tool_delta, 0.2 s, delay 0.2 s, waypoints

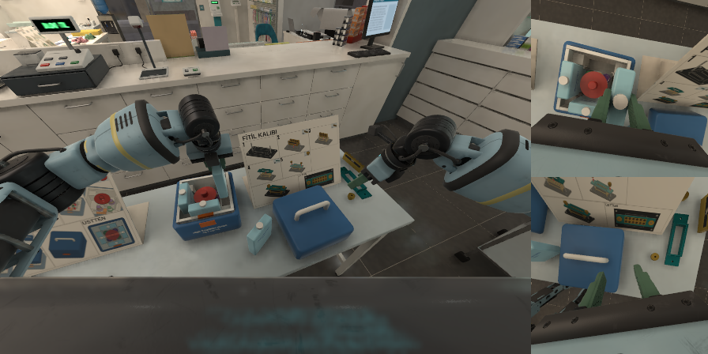R 282 401 361, -24 93 28, 76 0 65, 50. L -154 385 408, -7 95 31, 97 -1 26, 30. Base. Head 0 47. Camera 620, 0 73 68, 100 0 0

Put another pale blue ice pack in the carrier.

R500500501499499499500 L493500519500500500489 B500500500 E499500
